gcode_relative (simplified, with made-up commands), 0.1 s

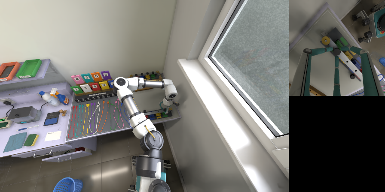R -65 -563 65, 0 -1 -100, 80 60 -1, 33, tips 0 -23 199, 20 11 200, -20 11 200. Base. Head -84 56. Camera 79 -81 998, 6 -55 -83, -99 -11 0

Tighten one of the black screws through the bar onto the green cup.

G91 G1 X0.0 Y0.0 Z0.0 A0.0 B0.2 C5.9 S33.8
